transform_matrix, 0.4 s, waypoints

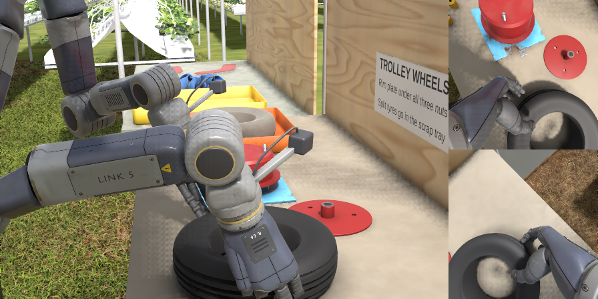R 422 -279 68, 8 75 -66, 40 -63 -67, 64, tips 15 7 124, 23 86 125, 7 86 125, -10 41 66, -22 39 59. L 377 -38 73, 39 -64 -66, -8 -74 66, 65, tips 15 -7 124, 21 -87 125, 4 -87 125, -13 -87 122, -27 -85 110. Base. Camera 305 -973 457, 8 95 -29, 99 -9 -3
right matrix: 0.915 0.396 0.083 0.422 0.206 -0.632 0.747 -0.279 0.348 -0.666 -0.660 0.068; gripper: 0.064; thumb: 0.015 0.007 0.124; index: 0.023 0.086 0.125; middle: 0.007 0.086 0.125; ring: -0.010 0.041 0.066; little: -0.022 0.039 0.059
left matrix: 0.917 -0.085 0.391 0.377 0.203 -0.743 -0.637 -0.038 0.345 0.663 -0.664 0.073; gripper: 0.065; thumb: 0.015 -0.007 0.124; index: 0.021 -0.087 0.125; middle: 0.004 -0.087 0.125; ring: -0.013 -0.087 0.122; little: -0.027 -0.085 0.110
base: 0.000 0.000 0.000

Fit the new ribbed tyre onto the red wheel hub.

right matrix: 0.915 0.395 0.084 0.419 0.205 -0.634 0.745 -0.273 0.347 -0.665 -0.662 0.049; gripper: 0.040; thumb: 0.016 0.023 0.123; index: 0.023 0.078 0.125; middle: 0.007 0.078 0.125; ring: -0.010 0.041 0.065; little: -0.021 0.039 0.059
left matrix: 0.916 -0.082 0.393 0.378 0.207 -0.743 -0.636 -0.045 0.345 0.664 -0.663 0.053; gripper: 0.041; thumb: 0.015 -0.019 0.124; index: 0.021 -0.075 0.125; middle: 0.004 -0.075 0.125; ring: -0.013 -0.075 0.122; little: -0.028 -0.079 0.109
